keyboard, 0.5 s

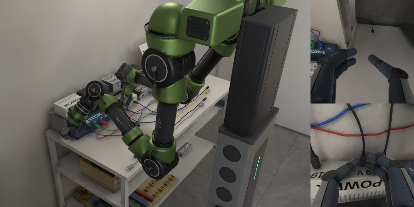R -134 950 1536, -15 98 -9, -43 -14 -89, 9, tips 0 -12 145, 12 16 147, -12 13 147. L -314 792 1064, -34 90 26, -60 0 -80, 24, tips 0 21 145, 12 -20 147, -12 -20 147. Base. Camera 1764, 2 51 86, 100 -3 0

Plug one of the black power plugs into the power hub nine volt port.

R> d24 r37 s29 i2 q10 z10 thumb 0 -7 1 index 0 2 -1 middle 0 7 0
